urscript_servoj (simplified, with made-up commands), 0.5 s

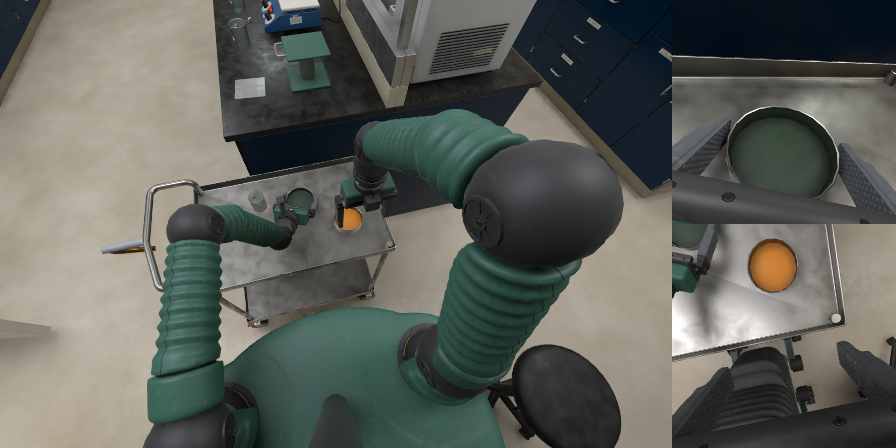R joints -7 12 -4 120 1 48 3, 415 -175 1016, 0 0 -100, 0 -100 0, 110. L joints -4 77 20 91 -4 -43 -21, 665 -35 786, 79 -35 -51, -40 -92 0, 110. Torso joints 663. Base. Head -15 62. Camera 96 -17 1631, 45 -12 -88, -26 -97 0
right: servoj([-0.1254, 0.2095, -0.0671, 2.0936, 0.0183, 0.8386, 0.0476])
right: rq_move(0)
left: servoj([-0.0618, 1.3482, 0.3445, 1.5829, -0.0737, -0.7572, -0.3721])
left: rq_move(0)
set_torso([0.663])
set_base([0.000, 0.000, 0.0000])
set_head([-0.2627, 1.0798])

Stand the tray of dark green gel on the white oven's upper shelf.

right: servoj([-0.1255, 0.2084, -0.0671, 2.0950, 0.0182, 0.8380, 0.0477])
left: servoj([-0.0588, 1.3164, 0.3463, 1.6168, -0.0644, -0.7600, -0.3739])
left: rq_move(65)
